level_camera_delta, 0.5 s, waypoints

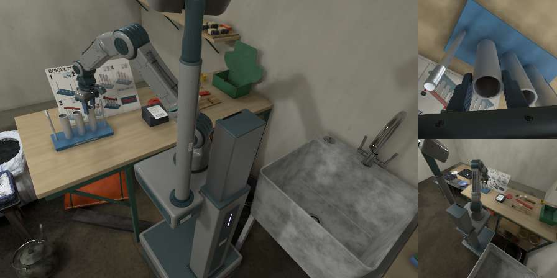R -505 717 992, -12 99 3, -29 0 -96, 38. Base. Camera 866, 7 65 76, 99 -11 0

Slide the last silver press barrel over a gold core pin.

R500512499500500500490 B500500500
